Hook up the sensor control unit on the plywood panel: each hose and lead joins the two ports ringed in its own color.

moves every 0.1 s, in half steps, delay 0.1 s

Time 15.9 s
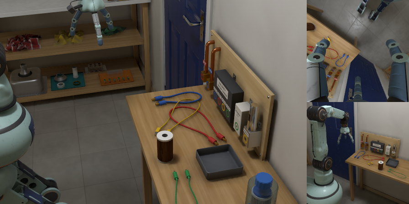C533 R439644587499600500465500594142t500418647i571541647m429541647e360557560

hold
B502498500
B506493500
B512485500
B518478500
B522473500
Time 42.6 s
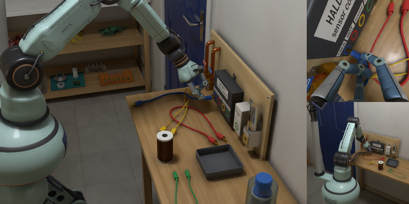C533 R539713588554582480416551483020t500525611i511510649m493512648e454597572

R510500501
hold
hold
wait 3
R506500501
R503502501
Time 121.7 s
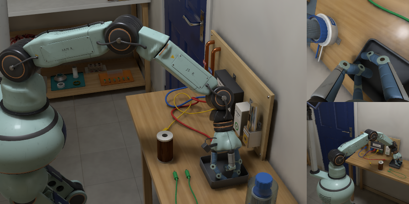C533 R548724482511587452481550585025t500526611i515509647m484509647e470623533

R499498503
R499492506
R498482508497498499500
R499472513
R496458524496498498500
R492448536493498497500
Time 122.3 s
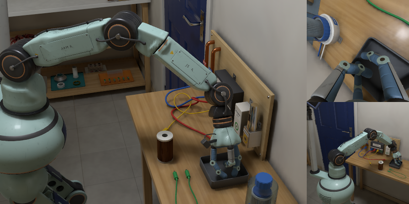C533 R548720484512586451480551584025t500526611i515509647m484509647e469619534

R491442553491496496500
R489442566491494496500
R486452580491490496500
R484464591488488496500
R483478601488486496500
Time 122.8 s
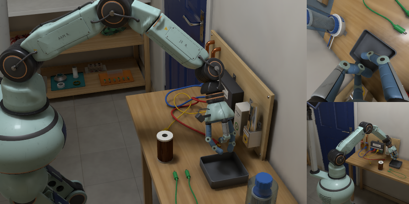C533 R545706499518582445478558578025t500526611i515509647m484509647e464604545

R483490605488484496500
R483502605490482495500
R482512603491482494500
R483524593492482495500
R485534578493484497500
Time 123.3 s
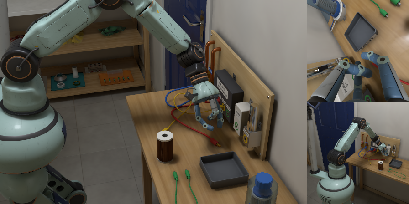C533 R541703526531574440470567568025t500526611i515509647m484509647e459597560

R489544559497486499500
R493552542498490501500
R496552524498494504500
R499546510
R501534502499500503500
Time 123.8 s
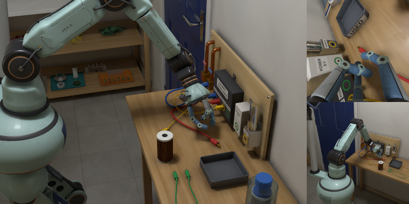C533 R538715541538571441463570561025t500526611i515509647m484509647e461602569

R500522500
R500510500
hold
hold
hold
hold
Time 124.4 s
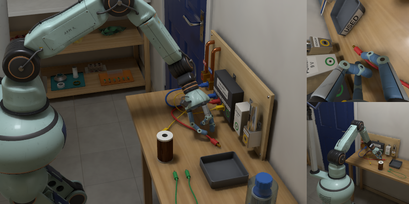C533 R539720541537572441462570561025t500526611i515509647m484509647e463606569

hold
R505506492
R509516485
R510526482
R509532485
R506526491
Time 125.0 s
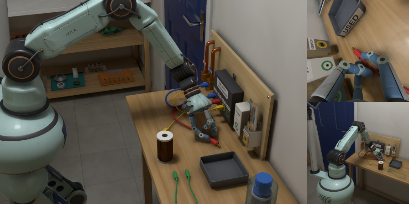C533 R540724538537572441462570561025t500526611i515509647m484509647e465609568

R502516496
R500508500
Rm501500500
R500502500501498502500
Ri500502501
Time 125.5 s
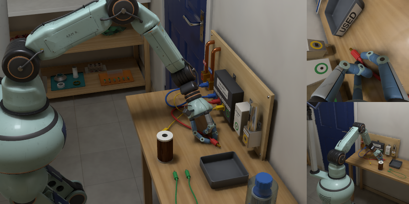C533 R541727538537572441462570561024t500526611i515508646m485508646e467612567

R500500500500500500500i500503501m501502501
Ri500504501m501503501
R500502500i500505501m501504501
Rm500504501
Ri491495498m509495498
Ri487493498m513492497
Ri489493499m512493498
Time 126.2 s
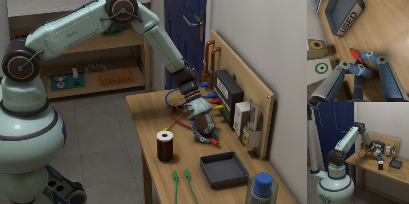C533 R541727538537572441461570561022t500526611i514508647m487508647e467612567

Ri490496498m510495497
Ri490499497m511497497
Rm512497496
Ri490500496
Ri489500496m511497496
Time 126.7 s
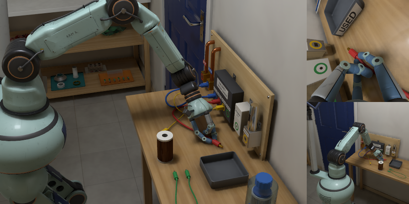C533 R541728538537572441461569561015t500526611i511503649m490503649e467612567

Rt500500499m510497496
hold
hold
R500492500
R500482500
R500468500
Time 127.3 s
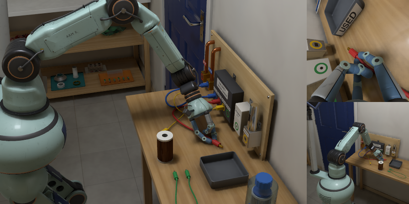C533 R541727538537572441461570561015t500526610i511503649m491503649e466612567

R499454498
R500444500
R500442500
R500442500
R500448500
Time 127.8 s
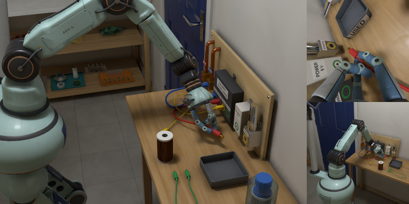C533 R541715538537572441461569561015t500526610i511503649m491503649e462603567

R500462500
R500476500
R500490500
hold
hold
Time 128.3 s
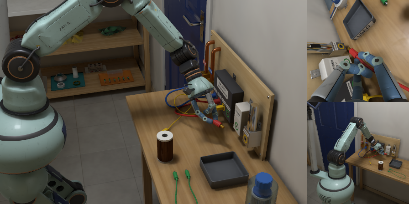C533 R541706538537572441461569561015t500526610i511503649m491503649e458597566

hold
hold
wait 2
R496498500500506500500
R489498502502512499500
R483498503501522497500
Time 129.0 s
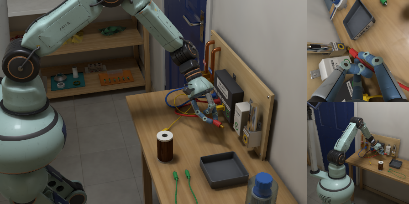C533 R540706538536572441462569561015t500526610i511503649m491503649e458597566

R473498503501532497500
R464500506501546497500
R456498509500556496500
R453498508501560497500
R452498506502562499500
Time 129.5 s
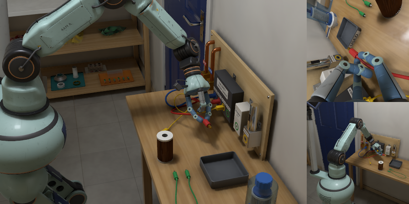C533 R532705539516571432488570570015t500526610i511503649m491503649e460600569

R452498506503564501500
R452496506503568501500
R450498507504568502500
R449498509507564503500
R449498513507562500500
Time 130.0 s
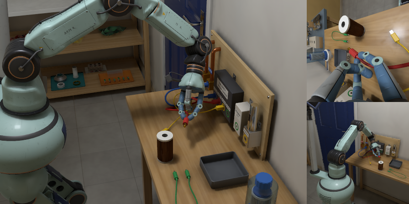C533 R517704541475573436531568566015t500526610i511503649m491503649e464607569

R449498516508560497500
R445500518510560496500
R444500521510558496500
R444502523508560495500
R442502524506562499500
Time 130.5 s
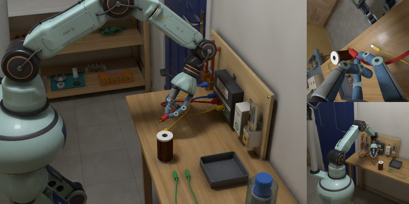C533 R502704547449578464564563544015t500526610i511503649m491503649e464605563

R445502525506562501500
R445502525503564505500
R445502525503566508500
R448502526503566508500
R453502530505566508500
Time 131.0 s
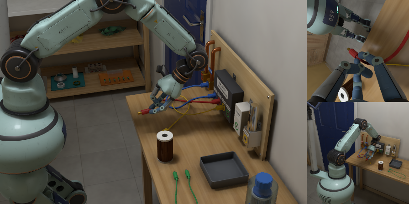C533 R486705556436577500577564503015t500526610i511503649m491503649e461599556

R459502533507566507500
R466502536510566505500
R472502541512566504500
R478502547511566503500
R480502550508566502500
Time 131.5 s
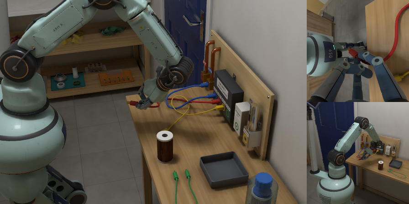C533 R476705567445572543562569464015t500526610i511503649m491503649e456592548

R482502551506566501500
R482502551502562503500
R482500554499558506500
R483500556497554507500
R487500555493550507500
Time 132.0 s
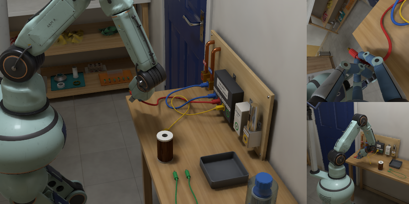C533 R472705582477569569530572438015t500526610i511503649m491503649e449584548

R494500554486544509500
R505500553478538509500
R517500553472536508500
R528500553467536507500
R537500552464540506500
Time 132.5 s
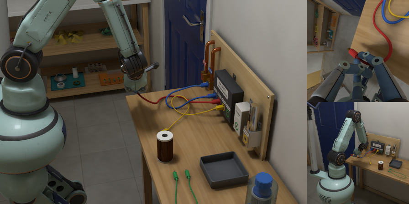C533 R473706596498579561497561421015t500526610i511503649m491503649e439576558

R544498551466544502500
R544500548468548499500
R542498544479550492500
R540498541487552487500
R541500538494554483500
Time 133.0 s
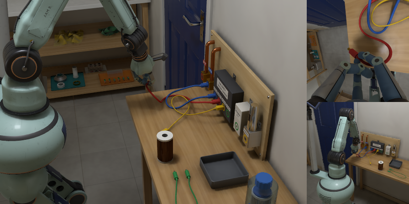C533 R485707609517593533461537416015t500526610i511503649m491503649e432574571

R547502541501560478500
R555504539504562476500
R561506537508560476500
R571508534516558473500
R576512528524554471500
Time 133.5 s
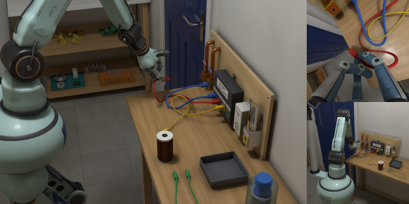C533 R499707618547587515431547446015t500526610i511503649m491503649e433578582

R576516523527546471500
R574518520526538474500
R563518515521528477500
R549514510515520483500
R532510506511512491500
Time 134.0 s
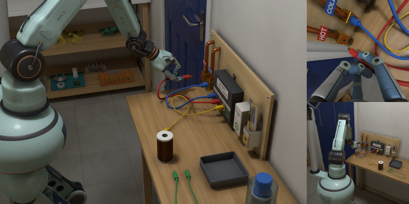C533 R519711624571570509431571487015t500526610i511503649m491503649e442591592

R518508503504506495500
R510506501501502497500
R504502500
hold
hold
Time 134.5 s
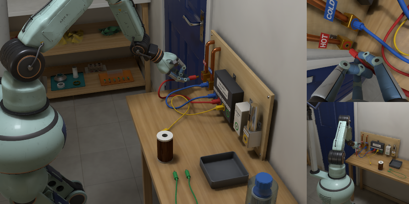C533 R524712625575566507434575495015t500526610i511503649m491503649e445595594

hold
hold
R504500500500502500500
R510500501501502502500
R513500501499502503500
R514500500499502503500
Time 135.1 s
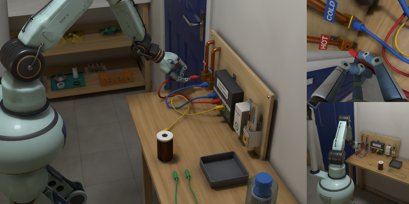C533 R526712625574567507433574495015t500526610i511503649m491503649e445595594

R513500501
R511500503
R508500502
R506500501
hold
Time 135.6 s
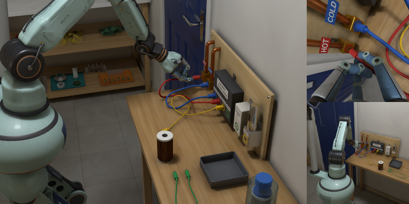C533 R528713626573568506433574496015t500526610i511503649m491503649e446596594

R503500501
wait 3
R506498501
R508498502
R511498503
R514500503t500499502
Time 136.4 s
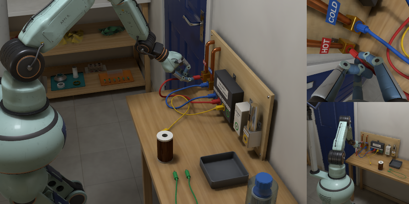C533 R529712626573568506432574496016t500526609i511504649m491504649e446596594

R518500503
R521498503t500500501i488497495m509494495
R519498504t500500499
R521496503i489495495m509492495
R524496504t500500501
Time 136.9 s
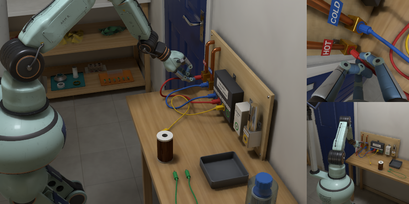C533 R531712627573568506432573496018t500526610i511507650m491508650e447597593

R527496505
hold
hold
R523500502
hold
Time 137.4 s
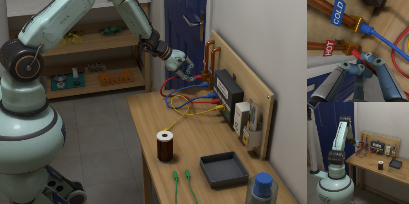C533 R532711627572569506432573495021t500526610i512510650m492511650e447597593

hold
hold
hold
hold
R510502501
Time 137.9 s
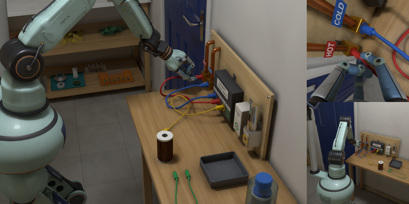C533 R533711627573568506432573496020t500526611i512509650m493510650e447597593

R503506498
R498508497
R493506497
Ri489497495m509494495
R499502498i489499496
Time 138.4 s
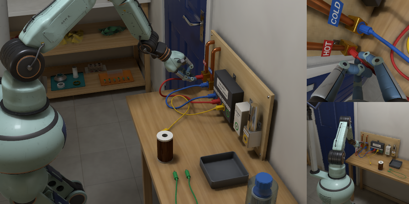C533 R532712626573568506432574496015t500525612i512503649m491504649e447597593

Ri489500496m510497496
hold
Ri502501500m496502500
Ri504502500m493504500
Ri505503500m491506500
Ri503502500
R498500501i501502499m499502499
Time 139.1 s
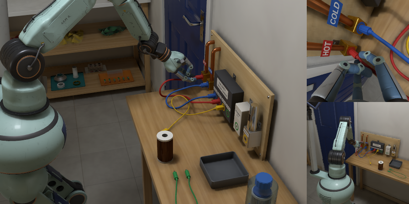C533 R532713626574567506433574496021t500525612i514504649m486506649e447597593

Ri499502498
Ri499503498m502500498
hold
hold
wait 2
R497496499
